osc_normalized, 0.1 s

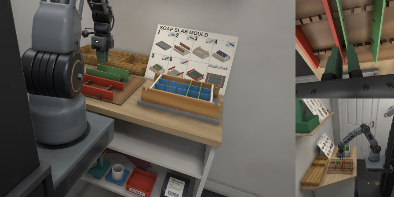R 488 117 127, 0 0 -100, 100 1 0, 13. Base. Camera -314 -343 415, 86 24 -46, 32 -94 11

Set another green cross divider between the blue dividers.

[0.000, 0.001, -0.022, 0.000, 0.000, 0.000, 0.72, 0.000, 0.000, 0.000]
